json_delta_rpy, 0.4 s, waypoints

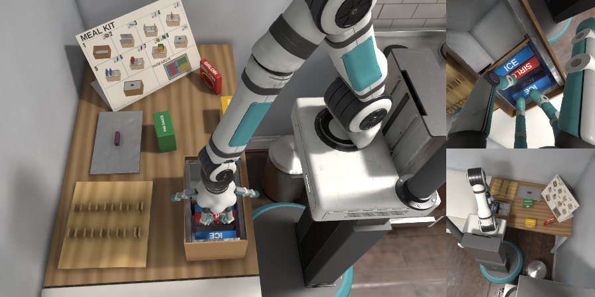R 384 119 176, 0 0 -100, -1 100 0, 34, tips 0 -25 147, 113 -36 129, 14 19 147, -15 20 147, -111 -36 130. Base. Camera 421 544 1112, -6 -56 -83, -100 6 3

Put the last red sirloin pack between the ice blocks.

{"arm": {"position": {"x": 1.3, "y": 1.9, "z": -0.9}, "rotation": {"roll": -0.1, "pitch": 0.0, "yaw": 0.1}, "grip": 0.22, "thumb": {"thumb_x": 0.0, "thumb_y": 0.3, "thumb_z": -0.1}, "index": {"index_x": -0.5, "index_y": 0.3, "index_z": 0.5}, "middle": {"middle_x": 0.4, "middle_y": 0.4, "middle_z": 0.1}, "ring": {"ring_x": -0.2, "ring_y": 0.1, "ring_z": 0.0}, "little": {"little_x": -1.5, "little_y": -0.6, "little_z": -1.5}}, "base": {"forward": -0.1, "left": 0.1, "turn_left": 0.0}}
